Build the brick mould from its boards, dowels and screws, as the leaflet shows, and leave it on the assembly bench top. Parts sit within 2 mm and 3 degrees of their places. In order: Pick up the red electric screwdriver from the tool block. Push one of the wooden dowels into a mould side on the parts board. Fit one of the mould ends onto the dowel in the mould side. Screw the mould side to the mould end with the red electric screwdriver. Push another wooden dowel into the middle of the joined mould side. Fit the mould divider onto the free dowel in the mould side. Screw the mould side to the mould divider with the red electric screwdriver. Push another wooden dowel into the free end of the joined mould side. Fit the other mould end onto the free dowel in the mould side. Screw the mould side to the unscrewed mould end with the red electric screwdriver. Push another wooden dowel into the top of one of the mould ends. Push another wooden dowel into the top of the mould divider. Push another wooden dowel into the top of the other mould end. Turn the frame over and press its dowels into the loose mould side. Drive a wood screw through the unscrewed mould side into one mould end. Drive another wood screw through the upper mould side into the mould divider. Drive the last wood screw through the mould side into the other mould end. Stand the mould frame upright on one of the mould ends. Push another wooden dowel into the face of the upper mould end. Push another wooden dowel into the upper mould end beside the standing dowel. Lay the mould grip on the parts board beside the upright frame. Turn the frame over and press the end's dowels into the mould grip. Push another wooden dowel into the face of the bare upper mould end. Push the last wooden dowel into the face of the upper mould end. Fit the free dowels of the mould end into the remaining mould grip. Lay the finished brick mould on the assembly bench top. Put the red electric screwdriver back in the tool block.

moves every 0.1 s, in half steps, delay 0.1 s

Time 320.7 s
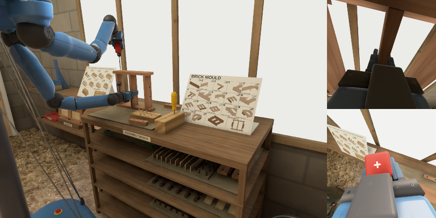C518 R416508640503568573600501495046e402514533 L444586620554500584416500554022e340576538

R501524504
R501524504
R502524502
R502524502
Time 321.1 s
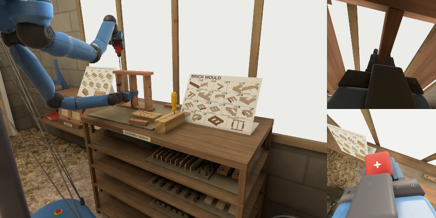C518 R416509640503568573600501495046e402514533 L444586620554500584416500554022e340576538

hold
hold
R502524502
hold
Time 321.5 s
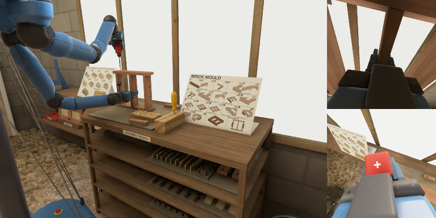C518 R416509640502568573600501495046e402514533 L444586620554500584416500554022e340576538

hold
R501524504
hold
hold
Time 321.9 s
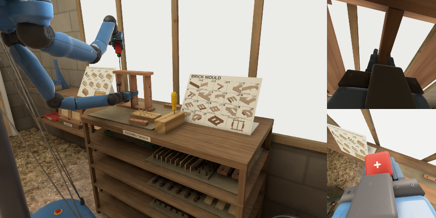C518 R416509640503568573600501495046e402514533 L444586620554500584416500554022e340576538

R502524502
hold
hold
hold
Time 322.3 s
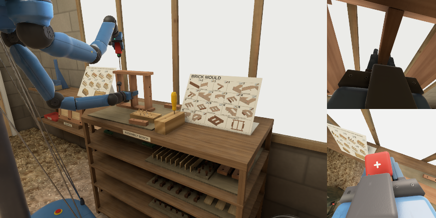C518 R416509640502568573600501495046e402514533 L444586620554500584416500554022e340576538

R501524504
hold
R502524502
hold
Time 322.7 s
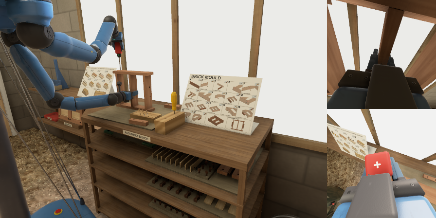C518 R416510640502568573600501495046e402514533 L444586620554500584416500554022e340576538

hold
hold
hold
R502528502
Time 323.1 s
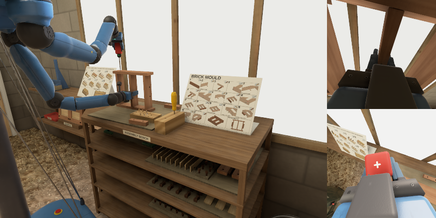C518 R416510640502568573600501495046e402515532 L444586620554500584416500554022e340576538

R502534502
hold
R503534505
hold
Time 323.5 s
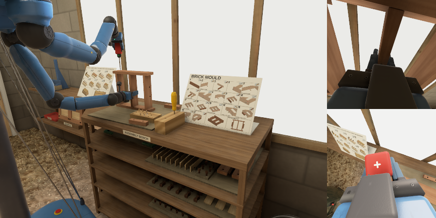C518 R416510640502568573600501496046e402515532 L444586620554500584416500554022e339576538

R503534505
R503534505
hold
R503534505
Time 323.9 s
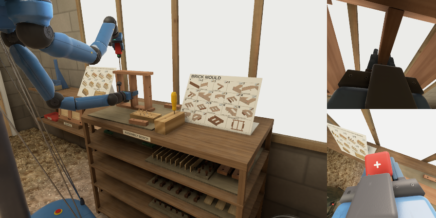C518 R416510640502568573600501496046e402515532 L444586620554500584416500554022e339576538

hold
hold
R503534505
hold
